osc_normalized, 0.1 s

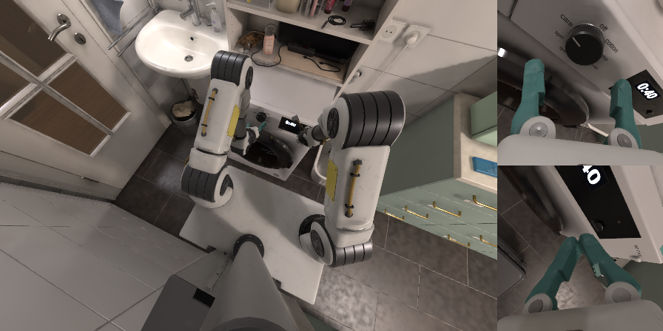R 466 -31 841, 52 18 -84, 84 -31 45, 0. L 447 186 822, 91 -1 -42, 19 -88 43, 72. Camera -6 24 1513, 33 15 -93, 41 -91 0

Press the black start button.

[0.039, -0.023, -0.075, -0.034, 0.011, -0.013, 1.00, -0.018, 0.002, 0.008, 0.006, 0.025, 0.000, -1.00]
